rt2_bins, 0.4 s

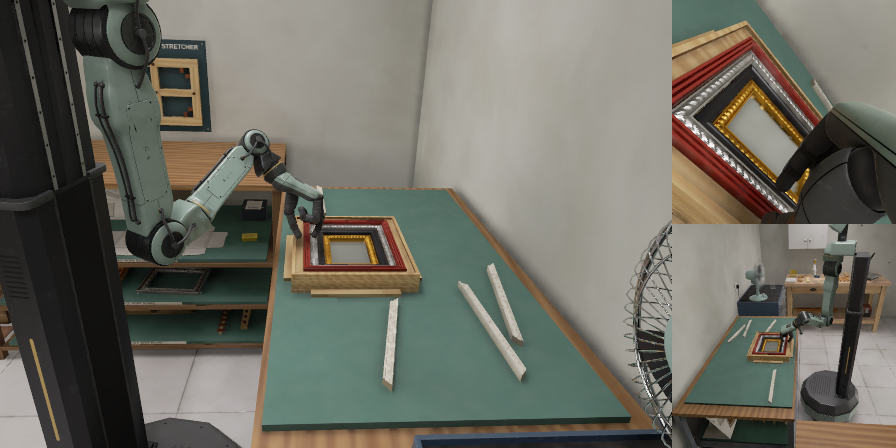R 366 293 91, 11 -25 -96, 98 16 7, 12, tips 19 34 149, 21 78 150, 8 52 85, -13 49 77. Base. Camera 570 -830 614, -10 91 -40, 99 13 4

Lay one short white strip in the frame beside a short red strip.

0 146 106 137 133 130 125 229 128 128 128 128 128 128 128 128 130 128 128 129 128 128 128
